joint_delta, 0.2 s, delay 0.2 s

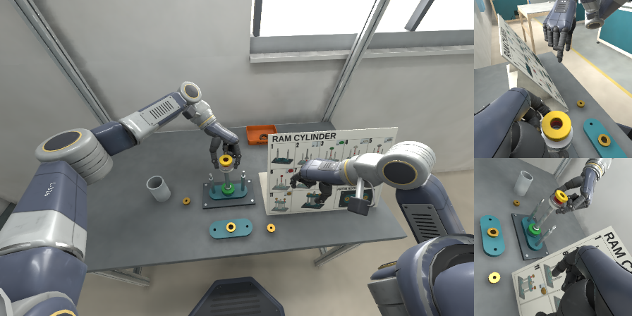R joints 87 51 -72 130 76 -90 -14, 347 -222 192, 0 0 -100, 71 71 0, 37, tips 15 11 124, 15 83 126, 6 43 74, -10 40 66, -21 39 60. L joints 12 82 -88 47 130 -91 -49, 469 -5 186, -54 4 -84, 8 100 0, 28, tips 14 -16 124, 15 -74 125, 6 -45 63, -10 -43 56, -22 -42 51. Torso joints 590. Base. Head -5 50. Camera 110 -8 647, 64 -5 -77, -9 -100 0

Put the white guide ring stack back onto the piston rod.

R500500500500500500500501t500500500m500500500r500500500l500500500 L494471497486481512479485t501486498i502514497m500500500r500500500l500500500 B500500500
